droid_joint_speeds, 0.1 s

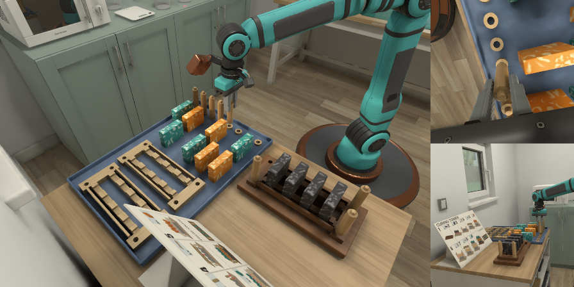R joints 33 6 99 0 75 55, 607 -352 906, 0 0 -100, 100 5 0, 21. Camera 1153 128 1436, -50 -51 -70, -71 71 -1

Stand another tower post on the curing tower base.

[-0.24, -0.10, -0.14, 0.00, 0.25, 0.15, 1.00]
